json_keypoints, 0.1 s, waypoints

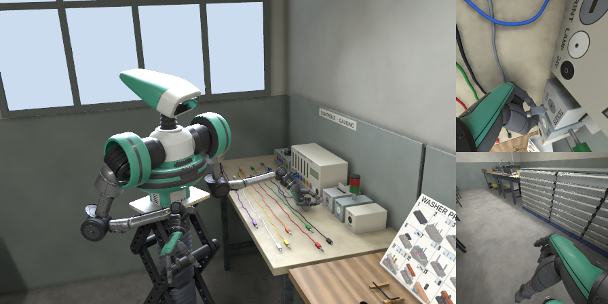R 277 -196 91, 60 0 -80, -1 -100 -1, 72, tips 15 -12 123, 15 106 124, 6 43 74, -10 40 66, -22 39 60. L 287 630 54, 99 12 -1, 1 1 100, 5, tips 14 -32 124, 18 -59 126, 7 -45 63, -10 -43 56, -22 -41 51. Base. Camera 1170 -859 850, -67 68 -30, 72 69 -5
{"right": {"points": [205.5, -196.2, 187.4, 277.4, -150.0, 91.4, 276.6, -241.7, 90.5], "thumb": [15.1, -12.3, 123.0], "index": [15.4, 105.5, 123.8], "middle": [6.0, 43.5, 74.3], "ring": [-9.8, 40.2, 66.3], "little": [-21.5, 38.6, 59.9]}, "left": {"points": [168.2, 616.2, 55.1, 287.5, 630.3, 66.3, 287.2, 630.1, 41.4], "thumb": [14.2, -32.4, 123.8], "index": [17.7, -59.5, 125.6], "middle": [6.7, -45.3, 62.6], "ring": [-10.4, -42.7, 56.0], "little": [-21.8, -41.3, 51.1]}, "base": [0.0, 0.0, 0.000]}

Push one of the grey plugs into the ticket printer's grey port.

{"right": {"points": [205.2, -196.7, 187.3, 277.0, -150.6, 91.3, 276.3, -242.1, 90.5], "thumb": [14.9, -12.0, 123.1], "index": [15.6, 105.6, 124.2], "middle": [6.0, 43.5, 74.2], "ring": [-9.8, 40.2, 66.2], "little": [-21.3, 38.6, 59.9]}, "left": {"points": [168.4, 619.1, 52.1, 287.8, 632.8, 59.8, 287.4, 632.8, 39.8], "thumb": [16.3, -50.2, 118.0], "index": [19.3, -41.2, 118.3], "middle": [6.7, -44.4, 63.0], "ring": [-9.7, -42.2, 56.3], "little": [-21.4, -41.3, 51.1]}, "base": [-0.1, -0.2, 0.000]}
